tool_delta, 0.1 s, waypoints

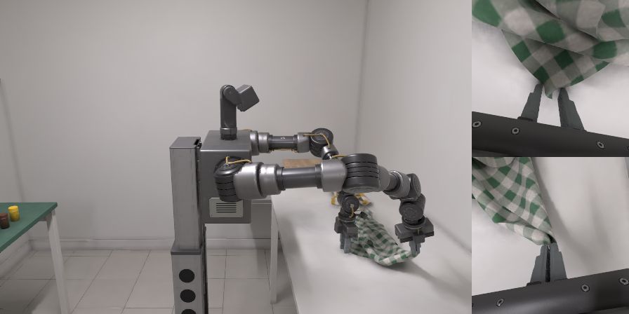R 625 654 1130, 28 93 25, 96 -28 -5, 3. L 442 757 1328, 0 100 0, 15 0 -99, 27. Base. Camera 1609, 0 26 96, 100 1 0

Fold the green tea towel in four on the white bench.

R500500500500500500503 L500500502500500500500
